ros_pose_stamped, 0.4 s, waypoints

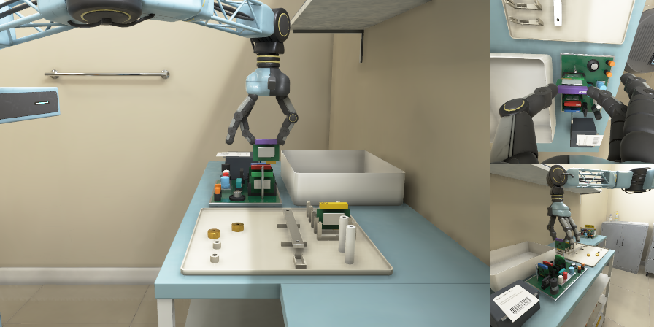R 761 202 179, -2 -1 -100, -99 -12 2, 52, tips 0 -39 176, 30 95 176, 0 37 178, -30 96 176. Camera 830 -856 321, -12 97 -20, 99 12 0
pose: {position: {x: 0.7605, y: 0.2016, z: 0.1786}, orientation: {x: 0.747, y: -0.665, z: -0.003, w: 0.008}}
gripper: {position: 0.0521}
thumb: {thumb_x: 0.0000, thumb_y: -0.0385, thumb_z: 0.1757}
index: {index_x: 0.0303, index_y: 0.0950, index_z: 0.1757}
middle: {middle_x: 0.0000, middle_y: 0.0368, middle_z: 0.1779}
ring: {ring_x: -0.0303, ring_y: 0.0956, ring_z: 0.1757}

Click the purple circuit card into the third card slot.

pose: {position: {x: 0.7429, y: 0.2688, z: 0.1565}, orientation: {x: 0.748, y: -0.664, z: -0.006, w: 0.009}}
gripper: {position: 0.0378}
thumb: {thumb_x: 0.0000, thumb_y: -0.0228, thumb_z: 0.1719}
index: {index_x: 0.0303, index_y: 0.0948, index_z: 0.1757}
middle: {middle_x: 0.0000, middle_y: 0.0118, middle_z: 0.1709}
ring: {ring_x: -0.0303, ring_y: 0.0952, ring_z: 0.1758}
